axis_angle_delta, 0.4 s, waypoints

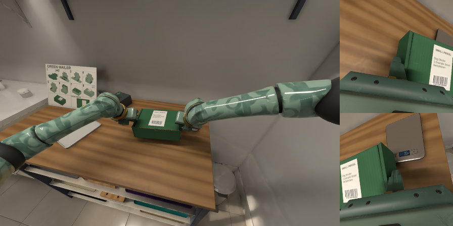R 567 21 94, 53 21 -82, 5 -98 -22, 0. L 554 276 93, 54 -13 -83, 6 -98 19, 0. Base. Head 11 39. Camera 152 16 503, 76 14 -63, 18 -98 0

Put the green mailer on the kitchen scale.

right position: 5.7 -5.3 0.0; rotation: 0.29 0.03 -0.96 2.7
left position: 6.8 -6.2 0.0; rotation: -0.36 -0.09 -0.93 3.1
base: 0.0 0.0 0.0
head: -0.2 0.0
